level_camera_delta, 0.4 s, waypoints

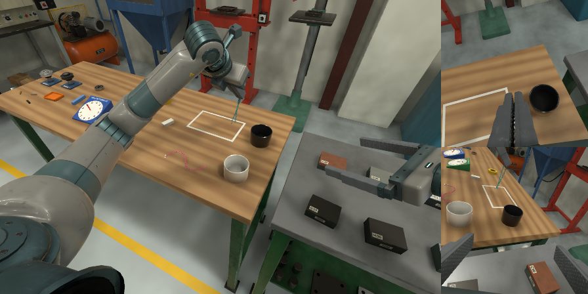R 317 380 372, -46 44 77, 81 -15 57, 128. L 63 351 624, 38 76 53, 82 0 -58, 3. Camera 1407, 0 68 73, 100 0 0

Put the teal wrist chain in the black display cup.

R500500500500500500500 L580510503501500500497
